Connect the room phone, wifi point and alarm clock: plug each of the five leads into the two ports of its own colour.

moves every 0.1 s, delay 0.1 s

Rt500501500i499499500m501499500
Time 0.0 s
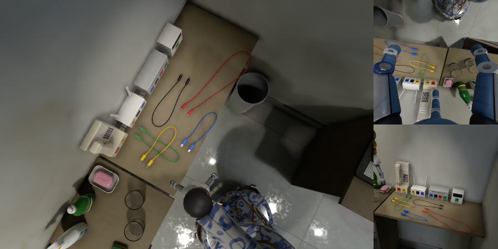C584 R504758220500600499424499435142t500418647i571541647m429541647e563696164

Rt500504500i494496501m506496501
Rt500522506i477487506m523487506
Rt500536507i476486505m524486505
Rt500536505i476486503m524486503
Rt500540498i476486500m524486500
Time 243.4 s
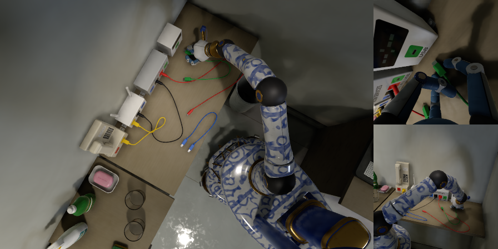C584 R496836370438575523571566474037t500529602i524513644m479510646e564736301

R508499496500504500500i489496502
R510500494500507500500i488498502
R509500493500510500500i488498501
R506499495500507500500i497500500
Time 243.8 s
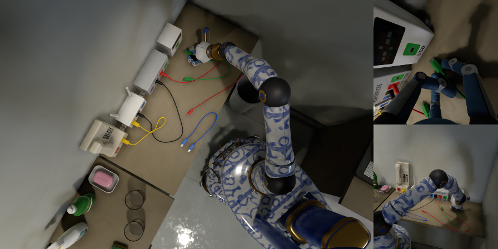C584 R499836369440575527569566469030t500529602i516510647m481509646e567733300

R503500498i504501499
Ri507502499m500501500
Ri507502499
Ri504501500m500502500
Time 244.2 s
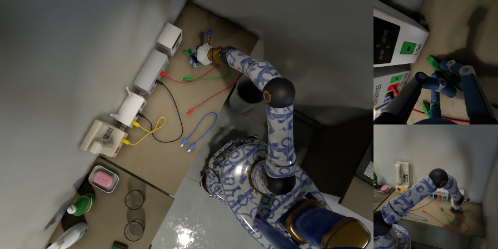C584 R501836368442575530567566465030t500529602i515510647m481509646e569732299

Rm499501500
hold
hold
hold
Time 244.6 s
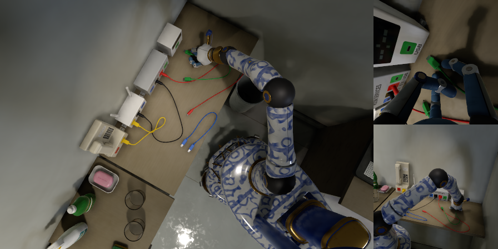C584 R501836368442575530567566465033t500529602i519511646m480511646e569732299

R502501499500498500500
R503503498500497500500
R503503499500498500500i501501500m500501500
Ri501503501m500503501
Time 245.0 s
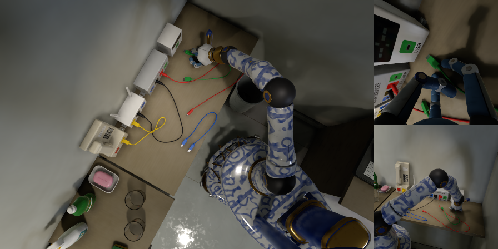C584 R501836367441575529568566467032t500529602i519510646m480510646e570732299

Ri502505502m500506502
Ri502507502m500508502
Ri492500502m510500502
Ri484494496m516495496
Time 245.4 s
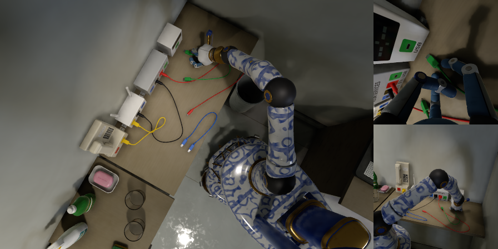C584 R502836367441575529568566468032t500529602i520510647m481510647e570732299

Ri483495495m518495495
Ri480492490m520491489
Ri482491489m518489488
Ri481490487m519489485
